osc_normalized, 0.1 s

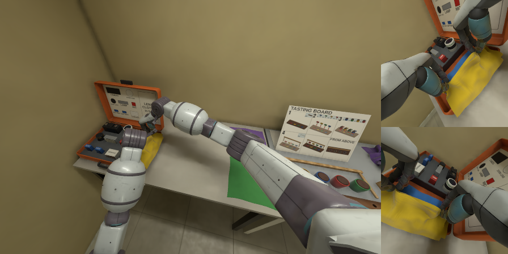R 733 206 905, 0 -1 -100, 40 92 -1, 0, tips 23 51 152, 31 69 155, 6 69 154. L 577 263 906, -1 0 -100, -65 -76 0, 0, tips 24 -53 152, 31 -71 155, 6 -60 153. Base. Head -5 45. Camera 143 -8 1524, 70 -6 -71, -9 -100 0

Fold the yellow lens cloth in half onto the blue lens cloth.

[0.011, 0.024, -0.025, 0.000, 0.002, -0.010, 1.00, 0.000, 0.000, 0.000, 0.000, 0.000, 0.000, 0.000, 0.000, 0.000, 0.010, 0.024, -0.026, -0.007, 0.001, -0.007, 1.00, 0.000, 0.000, 0.000, 0.000, 0.000, 0.000, 0.000, 0.000, 0.000, 0.000, 0.000, 0.000, 0.000, 0.000]
